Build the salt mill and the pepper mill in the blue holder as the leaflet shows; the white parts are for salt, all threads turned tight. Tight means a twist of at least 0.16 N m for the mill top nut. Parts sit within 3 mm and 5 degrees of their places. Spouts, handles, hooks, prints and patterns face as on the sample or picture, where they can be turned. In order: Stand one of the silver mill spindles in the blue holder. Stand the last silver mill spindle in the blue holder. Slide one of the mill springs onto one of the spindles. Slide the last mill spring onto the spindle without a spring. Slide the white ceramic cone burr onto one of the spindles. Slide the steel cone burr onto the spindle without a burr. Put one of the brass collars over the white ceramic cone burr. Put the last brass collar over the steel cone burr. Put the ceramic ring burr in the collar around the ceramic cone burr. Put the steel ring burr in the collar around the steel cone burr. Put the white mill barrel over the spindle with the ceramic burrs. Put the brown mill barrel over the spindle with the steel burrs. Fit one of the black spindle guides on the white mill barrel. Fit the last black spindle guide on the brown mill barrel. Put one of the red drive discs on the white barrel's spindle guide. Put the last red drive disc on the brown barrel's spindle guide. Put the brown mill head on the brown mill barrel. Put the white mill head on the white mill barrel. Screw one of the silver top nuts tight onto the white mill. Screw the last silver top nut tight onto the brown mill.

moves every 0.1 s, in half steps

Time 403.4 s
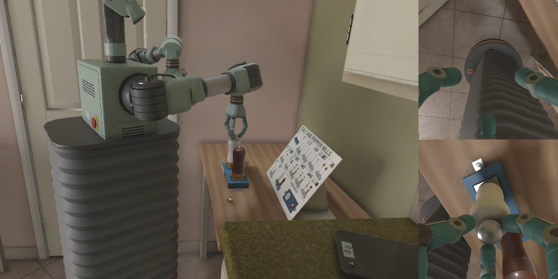C519 R535609576500600500573500432033t500476646i521512646m479512646e535536507 L464575583501600500600499500065t500540646i535480646m465480646e415535629

R499496496502362499500
R498496497503362501500
R499498496500362500500
R499498496500362500500
R498498497500362500500
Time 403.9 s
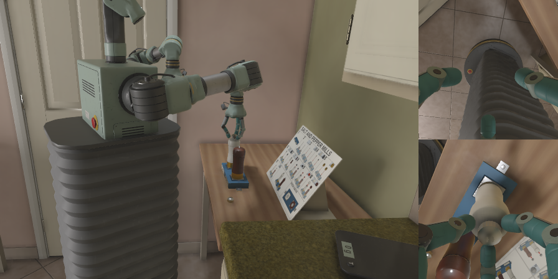C519 R535609576500600500597500522033t500476646i521512646m479512646e535534507 L464575583501600500600499500065t500540646i535480646m465480646e415535629

R499496498500362500500
R498498497500384500500
R499496496500426500500
hold
hold
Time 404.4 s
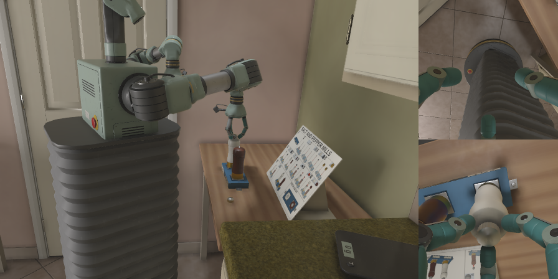C519 R535609576500600500560500580033t500476646i521512646m479512646e534533507 L464575583501600500600499500065t500540646i535480646m465480646e415535629

hold
hold
Rt500504500i498499500m503498500
Ri497498500m504498500
Rt500504500m504498500
Rt500504500i497498500m504498500
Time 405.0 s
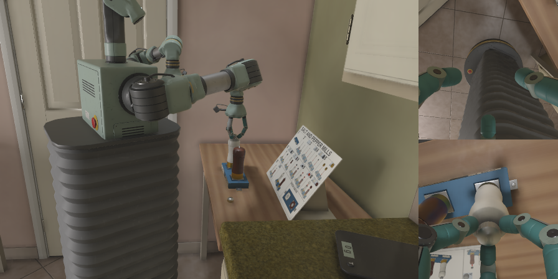C519 R535609576500600500559500580026t500480646i519511646m482510647e534533507 L464575583501600500600499500065t500540646i535480646m465480646e415535629

Rt500504500i497498500m501500500
Rt500504501i497498501m500501500
R498498497t500499500i497498500
Rt500501500i499500500m502499500
Rt500510495i489494494m514492493
Rt500518491i480488487m523487487
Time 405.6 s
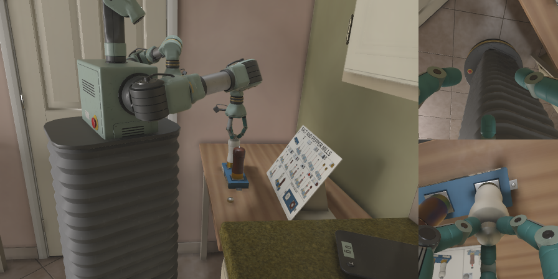C519 R535609576500600500559500580021t500483647i516509646m483510647e534533507 L464575583501600500600499500065t500540646i535480646m465480646e415535629

R499498496500502500500t500518490i478487486m523486485
R498496497500514500500m522487486
R498496497500532500500t500517491m522487486
R498496497502570499500t500518491i477487486m523487486e503514501
R499496496502606499500t500518490i477487485m523487485
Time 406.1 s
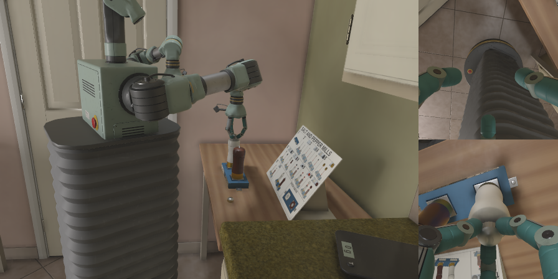C519 R535609576500600500571500570018t500485646i515509646m484509646e534533507 L464575583501600500600499500065t500540646i535480646m465480646e415535629

R499496496502632499500i476487484m524487485
R499496496500642500500t500520489i475486483m525486483
R499496496500646500500t500522487i472484480m528484480
R501496497500646500500t500523486i471483478m529483479
R499496498500648500500
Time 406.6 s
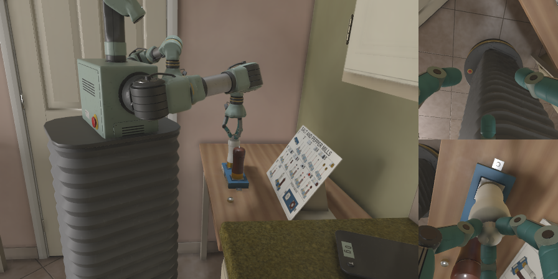C519 R535610576500600500598500482018t500485646i515508646m485509646e535535507 L464575583500600500600500500065t500540646i535480646m465480646e415535629

R499496496500648500500
R499496496500648500500
R498496494500646500500
R498496497500646500500
R498496497500646500500
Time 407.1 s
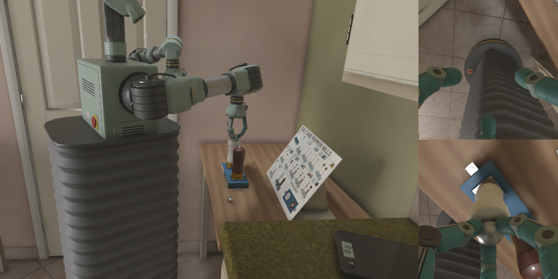C519 R535610576500600500535500406018t500485646i515508646m485509646e536537506 L464575583501600500600499500065t500540646i535480646m465480646e415535629

R498496497500648500500
R499496496499648498500e499522503
R497496495500648500500
R498496497500648500500
R498496497500646500500
